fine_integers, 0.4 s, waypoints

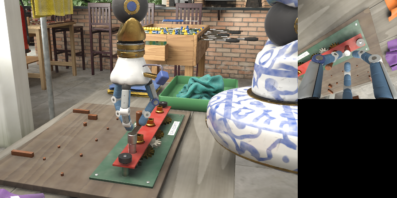R 388 145 134, 0 0 -100, 84 54 0, 30, tips 0 -23 147, 20 11 147, -20 12 146. Base. Camera 170 784 397, 26 -92 -30, -96 -27 0
38832,14503,13410,-15118,-27509,5,3029,0,-2329,14678,2024,1129,14651,-1982,1163,14648,0,0,0

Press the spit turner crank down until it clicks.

38846,14519,14976,-15117,-27507,11,4800,0,-3429,14678,2928,1732,14652,-3001,1674,14643,2,-2,0
